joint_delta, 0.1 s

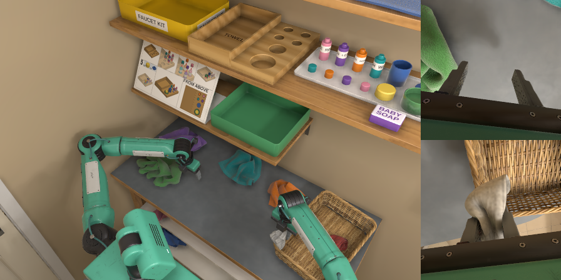R joints 123 47 -114 110 -69 84 -117, 535 -230 140, -1 1 -100, -11 -99 -1, 28. L joints 110 54 -105 111 -89 80 -123, 581 273 93, 21 0 -98, 2 -100 0, 70. Torso joints 492. Base. Camera -155 -465 1362, 54 45 -71, 61 -79 -4

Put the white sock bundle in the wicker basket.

R505539490489490521458499 L500500500500500501500500 B500500500
